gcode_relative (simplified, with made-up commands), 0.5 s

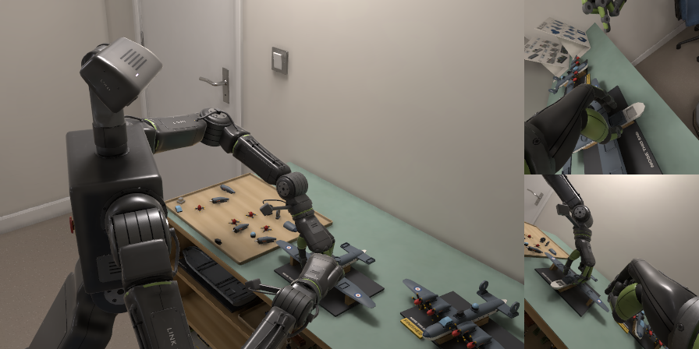R 440 -136 158, 45 47 -76, 55 53 65, 0, tips 21 44 80, 18 47 124, 6 44 74, -10 40 66, -22 38 59. L 485 28 65, -1 -1 -100, -35 94 -1, 36, tips 15 -21 125, 24 -72 126, 6 -73 126, -10 -40 66, -22 -40 58. Base. Camera -28 -1123 969, 28 85 -45, 95 -31 1

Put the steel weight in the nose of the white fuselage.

T2 G91 G1 X0.1 Y-0.2 Z18.0 A0.0 B0.0 C0.0 S36.0
T2 M100 (little) 0.2 0.4 1.0
